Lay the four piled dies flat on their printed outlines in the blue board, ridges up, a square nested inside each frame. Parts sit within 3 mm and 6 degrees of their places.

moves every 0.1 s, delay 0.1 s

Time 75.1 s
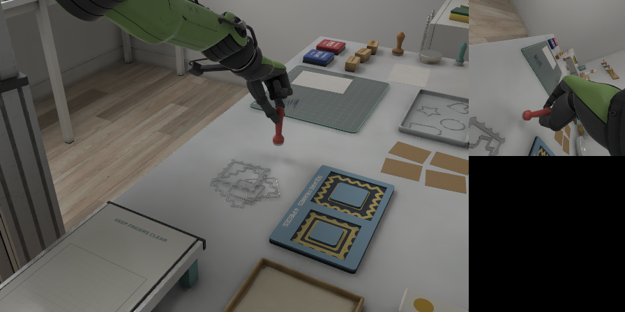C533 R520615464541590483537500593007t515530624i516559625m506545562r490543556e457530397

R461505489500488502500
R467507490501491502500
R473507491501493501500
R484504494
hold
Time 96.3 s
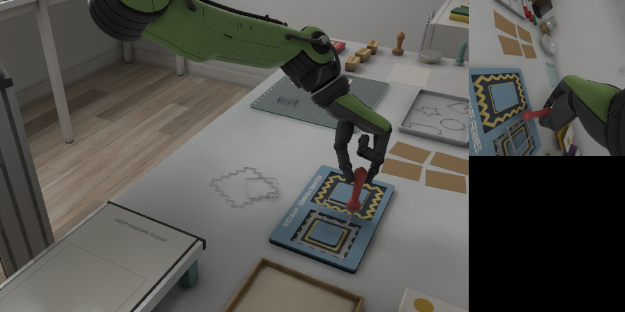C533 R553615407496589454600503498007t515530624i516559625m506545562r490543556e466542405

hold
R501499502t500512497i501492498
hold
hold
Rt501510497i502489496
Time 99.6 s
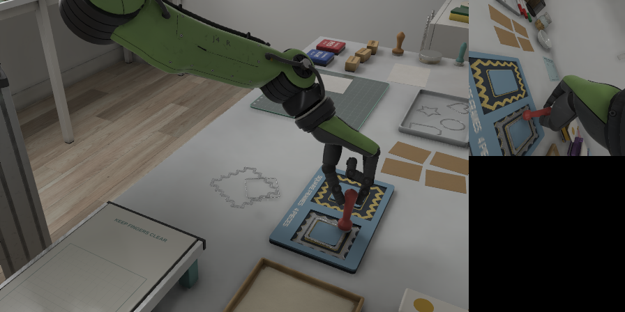C533 R549620403504593463600496501007t515531623i516560625m506545562r490543556e461541401

R496500499
R495500502502500500500
R494500503
R494499503
R496497503
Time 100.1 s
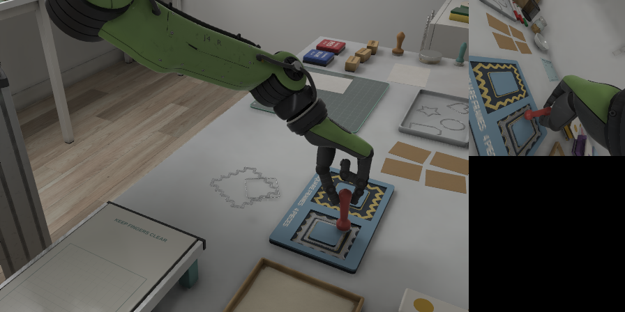C533 R547620403506594468600493500007t516531624i516560625m506545562r490543556e459539397

R498494502499500500500
R499490501
R499487501499500499500
R500490501
hold
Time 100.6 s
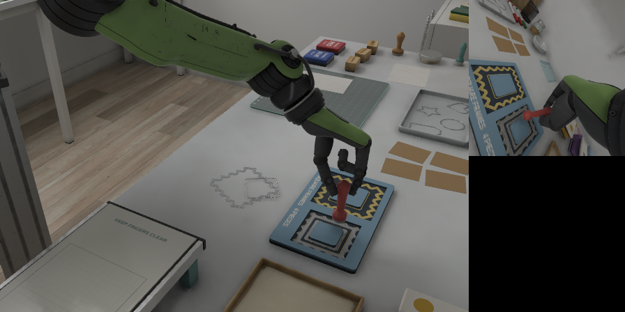C533 R546615404507594467600493500007t516531624i516560625m506545562r490543556e458536394

hold
hold
R495498508499495501500
R490496516498491501500
R487496522498487502500
R485498525498486502500
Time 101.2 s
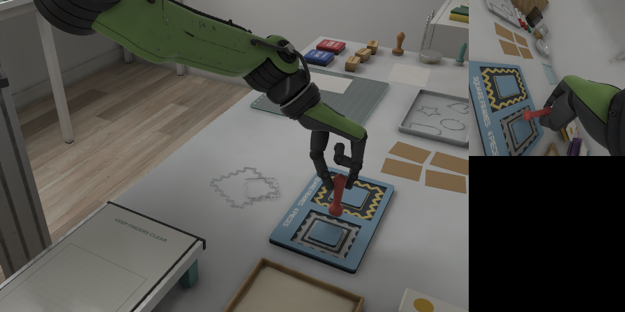C533 R544614407508594466600494506007t516531624i516560625m506545562r490543556e457535393

R483501529498484502500
R481502531498483502500
R480503532499483502500t500510498i502490497
R479503532499483501500
R478504531499483500500
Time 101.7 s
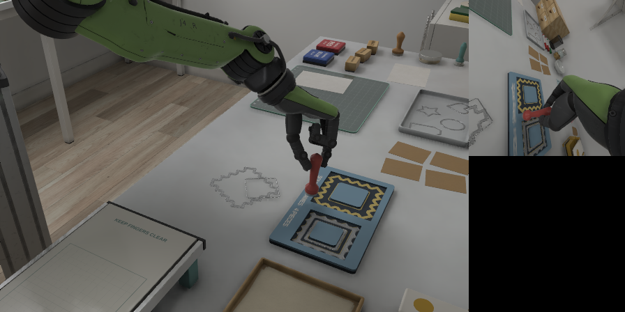C533 R535614423516593466593498538007t515531624i516560625m506545562r490543556e449537393

R478505530499483500500
R479506528499484499500
R481507526499486499500
R483508522500488499500
R486509517500491499500
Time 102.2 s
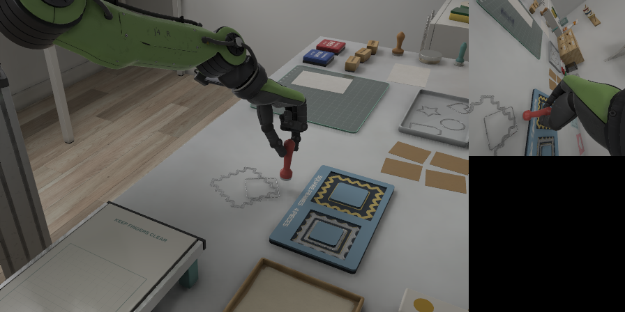C533 R525617438526592470578498562007t515531624i516560625m506545562r490543556e441542397

R491506509500494499500
hold
hold
hold
hold
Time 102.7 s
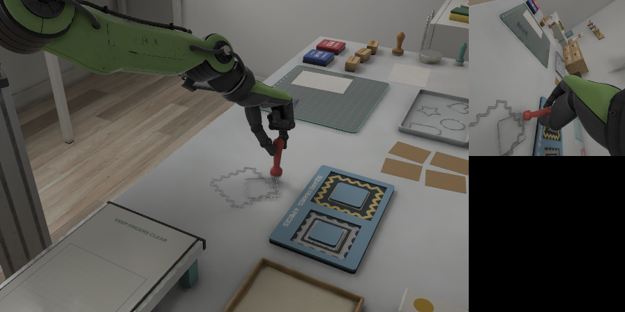C533 R523619442530591472573497568007t515531624i516560625m506545562r490543556e439544398

hold
R499500501
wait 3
R500502502500501501500
R499504504501502501500
R499504503501502501500
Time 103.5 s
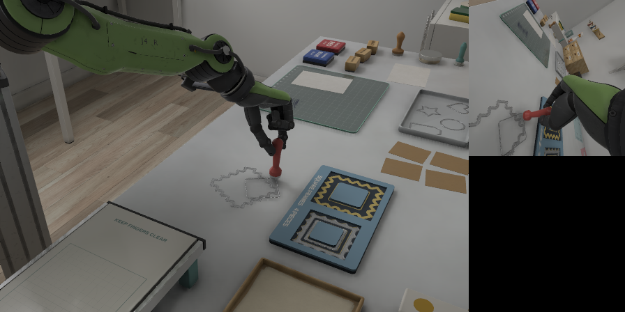C533 R522620442529591472574497567007t515531624i516560625m506545562r490543556e438545399

R500504502
R500503501
R500503500
Rt502510497
hold
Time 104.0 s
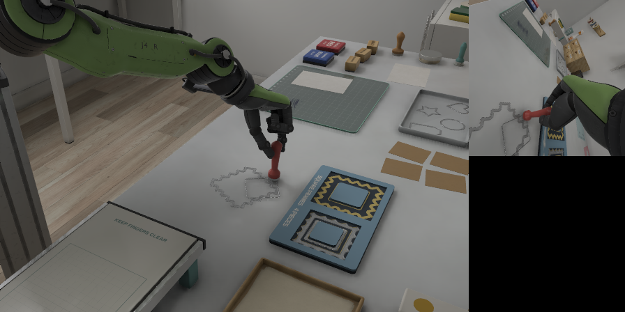C533 R522621443528592472575498566007t515531624i516560625m506545562r490543556e438546400

R500498500
R500495500
R500492500
R500489501
R499484500
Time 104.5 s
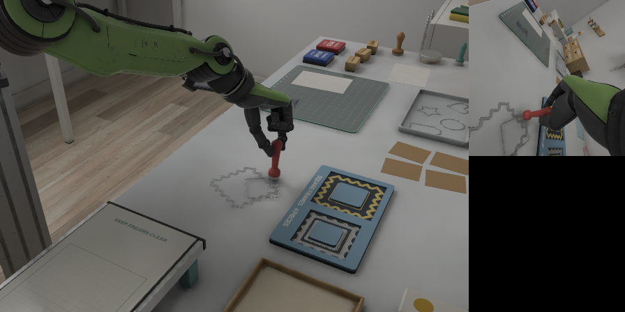C533 R522620443528592472575497566007t516531624i516560625m506545562r490543556e438545399

R499482500
R500487500
R500495501500500500500
hold
hold
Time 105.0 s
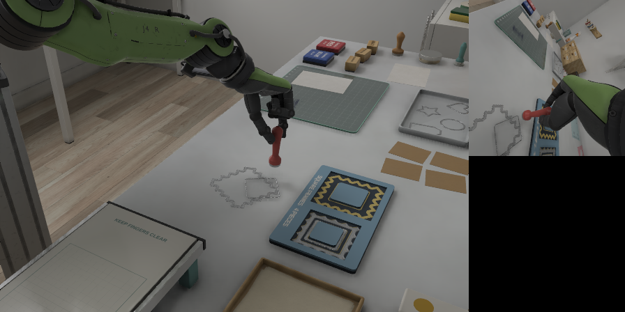C533 R522613443528592472575497566007t516531624i516560625m506545562r490543556e439541395

hold
R500506500
R500513500499499500500
R500516500
R500515500500499500500
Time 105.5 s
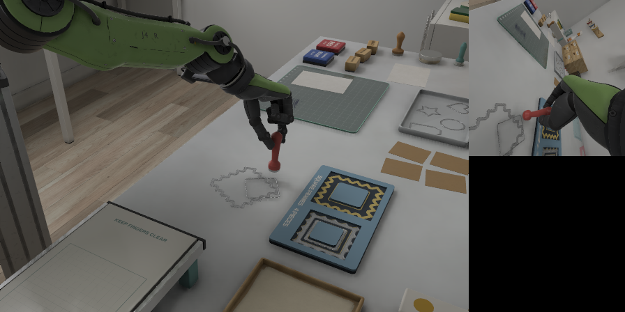C533 R522617443528591471575498567007t516531624i516560625m506545562r490543556e439543397

R500511500
R499507500
R500504500
R500503500
hold
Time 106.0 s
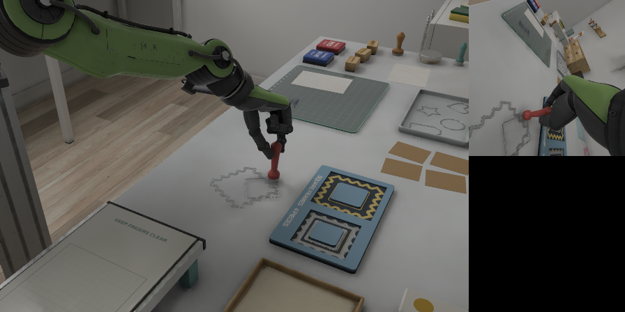C533 R522622443529592472574498567007t516531624i516560625m506545562r490543556e438546400

hold
R500498500
R500495500
R500492500
R500488500
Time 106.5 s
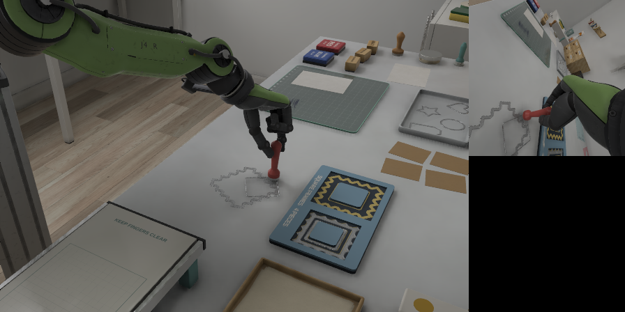C533 R522621443528592471574498567007t516531624i516560625m506545562r490543556e438545400

R500484501
R499482501
R500487500
R500495500
hold
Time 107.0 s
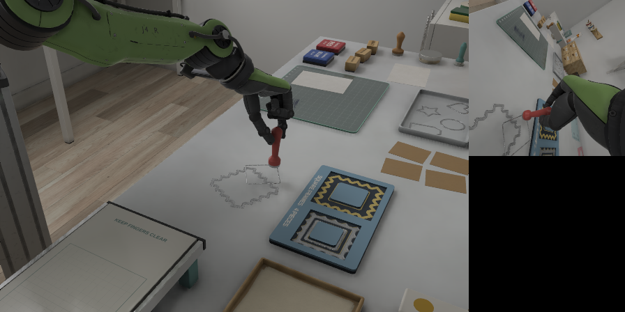C533 R522613443529591472574497567007t516531624i516560625m506545562r490543556e439541395

hold
R511498498499503500500
R522496496498507499500
R532497495497510500500
R537499493497512500500
R541500492497513500500
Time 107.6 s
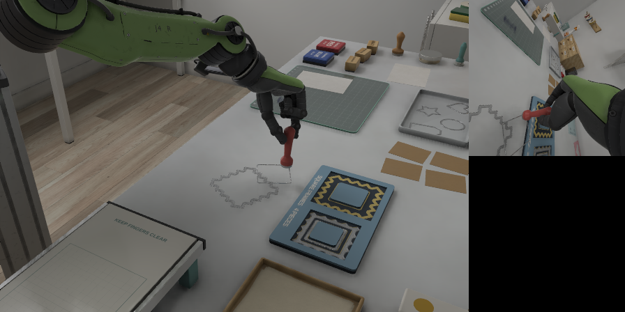C533 R529613441526591467580499560007t516531624i516560625m506545562r490543556e444544399

R544500491498514500500
R546502490499516501500
R546503489499516502500
R544504488500515502500
R541505488500514502500
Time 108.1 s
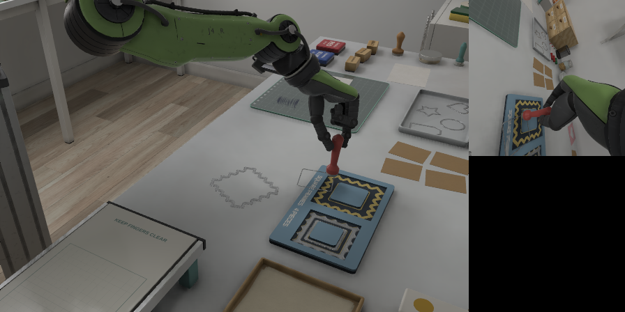C533 R552614436514590459593502537006t516531624i516560625m506545562r490543556e460550413

R535507489501512502500
R528507491501509502500
R516505494501505501500
hold
hold
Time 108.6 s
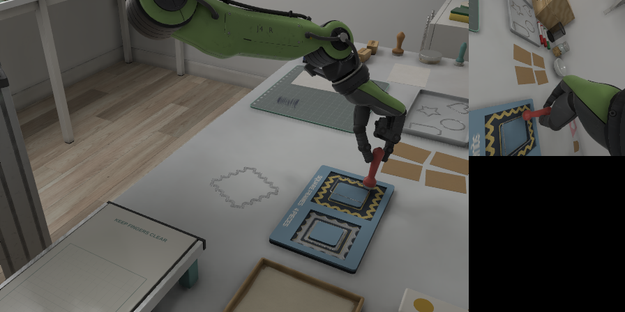C533 R568618431502591459598506518006t516531624i516560625m506545562r490543556e476549426

hold
R499502498
R499505498
R499505498501500499500
hold
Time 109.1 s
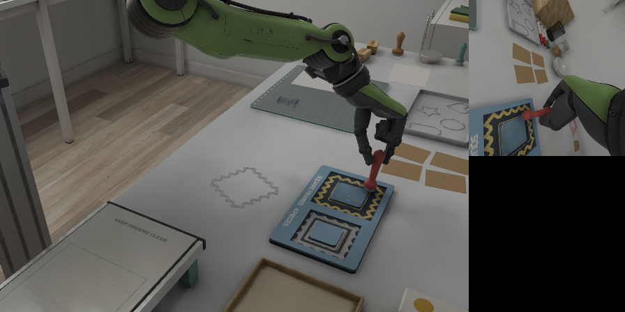C533 R567619431503591459598505519006t516531624i516560625m506545562r490543556e476549426

R497501499500500500500
R495500499500500500500
R494500498502500498500
R494500496504500495500
R495499496505500494500
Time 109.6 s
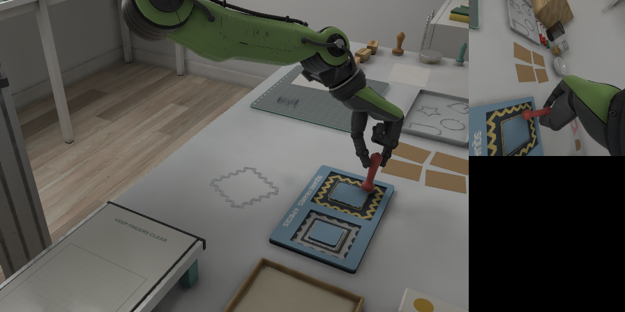C533 R566620430506592461598502519007t516531624i516560625m506545562r490543556e472549422

R495499496505500495500
R495500499503500497500
R495500503
R495500504501500501500
R495499503
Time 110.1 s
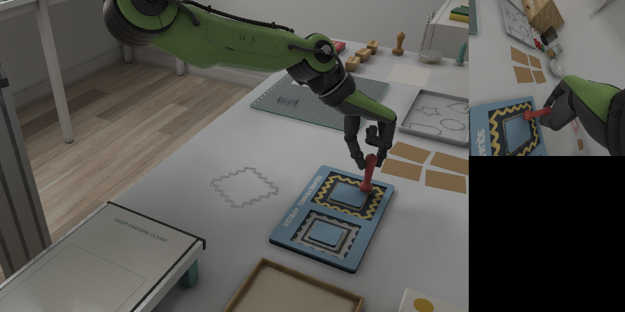C533 R564619429511593466598495519007t516531624i516560625m506545562r490543556e469549419

R496497502500500500500
R498494501
R499489501499499499500
R499486501
R499490501
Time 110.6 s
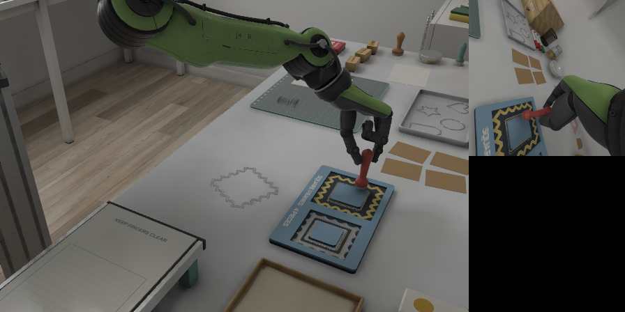C533 R562616430512593466598494519007t516531624i516560625m506545562r490543556e467548416

hold
hold
R501500500500500500500
R501500500
R505503499499499500500
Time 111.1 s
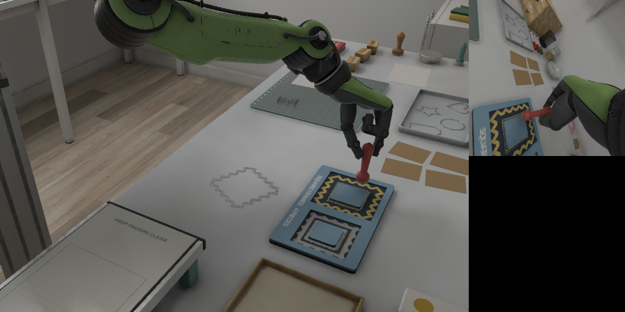C533 R562614430512593466598494519007t516531624i516560625m506545562r490543556e467548415

R509505497498498500500
R507504498
R503501499
hold
hold
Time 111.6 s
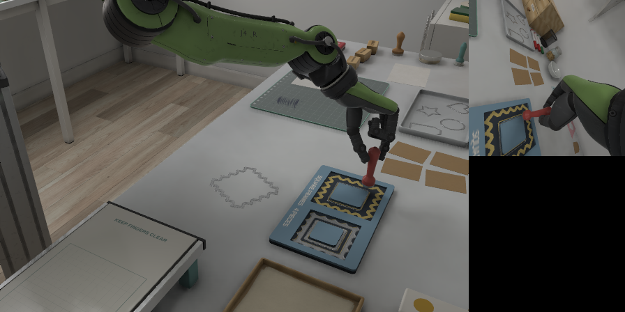C533 R565616429513592464598495521007t516531624i516560625m506545562r490543556e469548417

R499504499
R499509499500499500500
R500508499
R500504500500500500500
R500502501
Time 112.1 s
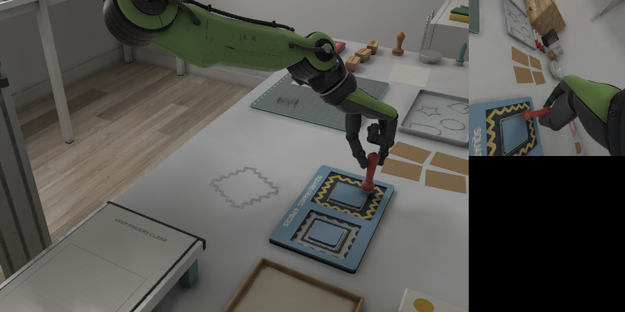C533 R565619429513593464597495522007t516531624i516560625m506545562r490543556e469549418

hold
R500498500
R500495500
R499494500
R499494500
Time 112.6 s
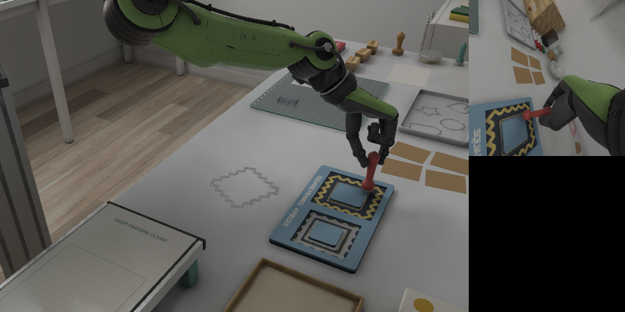C533 R564618429513593464598495521007t516531624i516560625m506545562r490543556e469549418

R499491500499500499500
R500488501
R500491501
hold
hold
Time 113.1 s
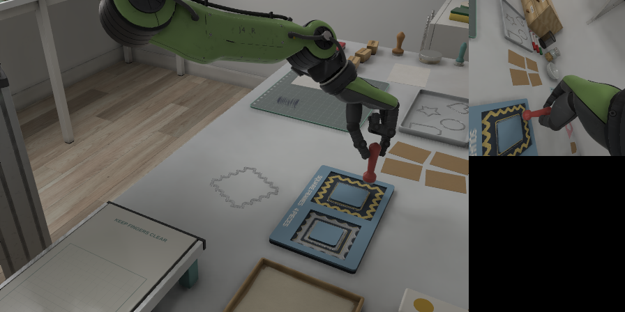C533 R564614429514592464597494521007t516531624i516560625m506545562r490543556e469548416

hold
hold
hold
R500500501
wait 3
R499504499500498499500
R499508499501497499500
R498510498501496498500
R499509499501496498500
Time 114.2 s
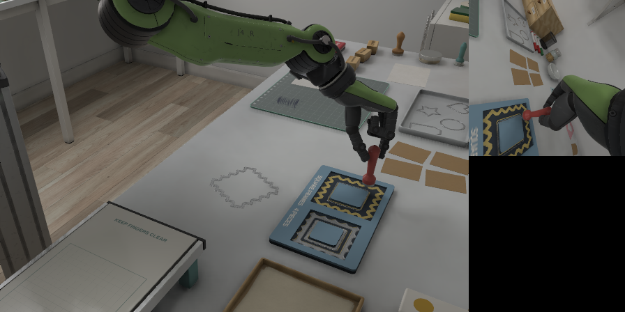C533 R564616429516592465597493524007t516531624i516560625m506545562r490543556e468548416

R499508498
R500506500
R500504500
R500503501
hold
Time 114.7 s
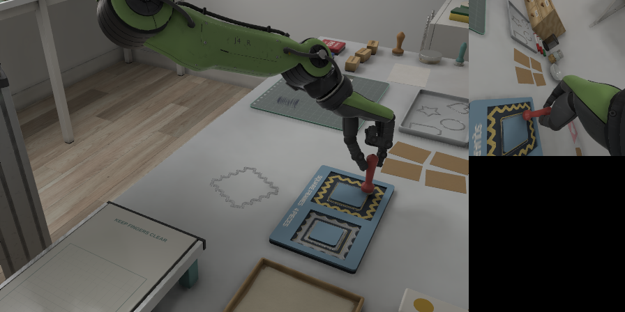C533 R564619429518592466596491527007t516531624i516560625m506545562r490543556e468549417

hold
R500498499
R500496500
R500494500
R499492501
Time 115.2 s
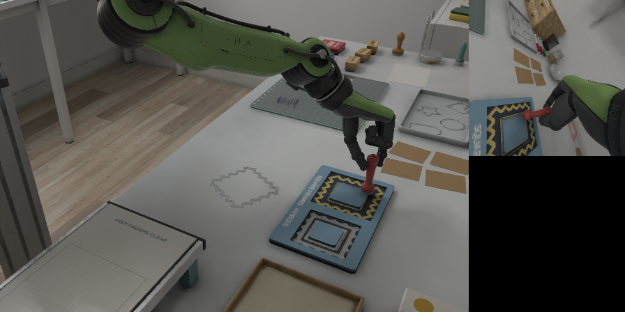C533 R564619429518592466596491527006t516531624i516560625m506545562r490543556e467548416

R499489500499500499500
R499487501
R500491501
hold
hold
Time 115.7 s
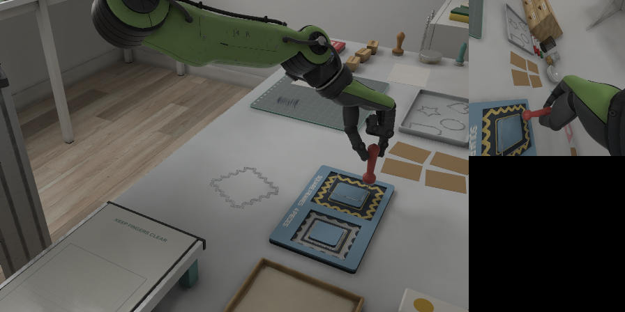C533 R564614429519592465596491527006t516531624i516560625m506545562r490543556e467547414

R504503503497500503500
R508507505495501505500
R510510507495501507500
R509510507495500507500
R505505505496499505500
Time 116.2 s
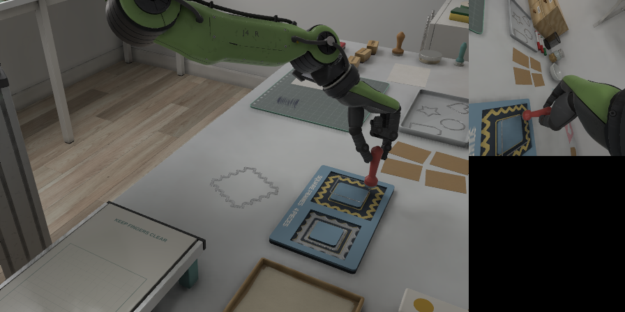C533 R567617431511590459597500526006t516531624i516560625m506545562r490543556e473549423

hold
R499500500500500500500
R499500500t501511497i501491497
hold
R499503500501500500500
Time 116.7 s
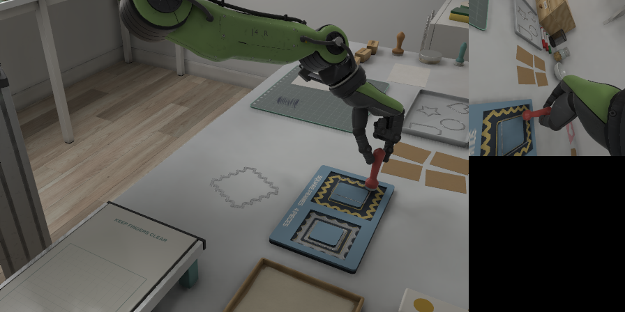C533 R567618431509590457596503527006t516531624i516560625m506545562r490543556e474549424

R499506499501500499500
R499506499
R499503499501500500500
R497501500
R494501499
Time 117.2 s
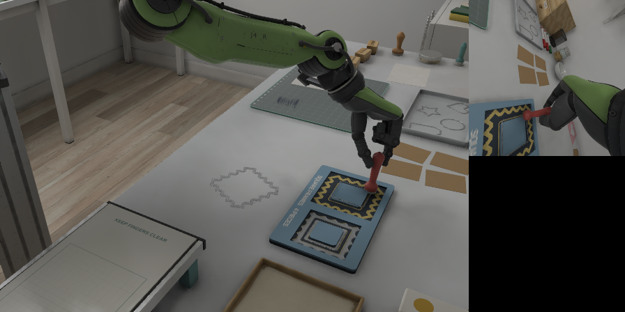C533 R567620431510590458596502527006t515532624i516561625m506545562r490543556e473549424

R494501496502500498500
R494500495504500495500
R495500495506500494500
R495500496506501495500
R495500499
